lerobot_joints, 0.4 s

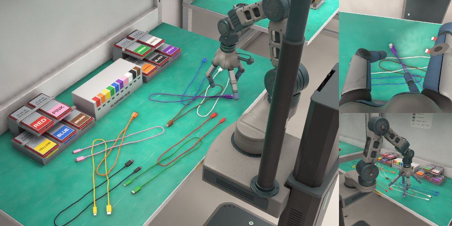R joints 96 -77 8 128 1 42 -71, 330 -268 83, 2 -2 -100, 62 78 0, 73, tips 0 -44 158, 124 0 138, 0 48 158, -124 0 139. Torso joints 560. Base. Camera -368 1107 1201, 44 -63 -64, -82 -58 0
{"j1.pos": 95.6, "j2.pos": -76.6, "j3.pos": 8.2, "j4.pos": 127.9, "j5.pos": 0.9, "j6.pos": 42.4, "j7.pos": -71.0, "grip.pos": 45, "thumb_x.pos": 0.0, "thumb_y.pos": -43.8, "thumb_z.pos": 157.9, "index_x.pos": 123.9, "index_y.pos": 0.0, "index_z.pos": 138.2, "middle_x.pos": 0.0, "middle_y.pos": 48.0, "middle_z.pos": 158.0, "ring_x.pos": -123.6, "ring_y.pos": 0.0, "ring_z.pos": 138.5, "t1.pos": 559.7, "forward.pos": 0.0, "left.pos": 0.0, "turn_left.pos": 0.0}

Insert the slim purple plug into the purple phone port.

{"j1.pos": 95.1, "j2.pos": -76.1, "j3.pos": 6.3, "j4.pos": 129.5, "j5.pos": 1.7, "j6.pos": 41.8, "j7.pos": -58.5, "grip.pos": 21, "thumb_x.pos": 0.0, "thumb_y.pos": -22.3, "thumb_z.pos": 156.9, "index_x.pos": 124.4, "index_y.pos": 0.0, "index_z.pos": 138.2, "middle_x.pos": 0.0, "middle_y.pos": 27.2, "middle_z.pos": 157.0, "ring_x.pos": -123.7, "ring_y.pos": 0.0, "ring_z.pos": 138.0, "t1.pos": 559.7, "forward.pos": 0.1, "left.pos": 0.0, "turn_left.pos": 0.0}
